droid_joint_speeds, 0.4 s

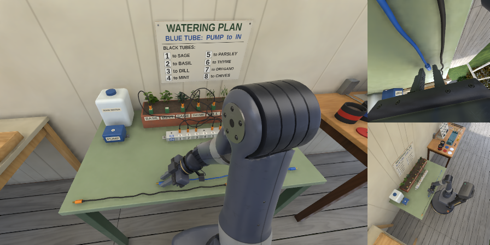R joints -8 23 123 65 50 46, 329 198 23, -2 71 -71, -100 -2 0, 22. Torso joints 375. Base. Head -6 41. Camera 24 145 609, 75 -7 -66, -10 -100 0

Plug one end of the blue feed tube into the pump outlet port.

[0.00, 0.04, 0.00, 0.03, -0.02, -0.05, 0.80, 0.000, 0.000, 0.000, 0.000, 0.00, 0.00]
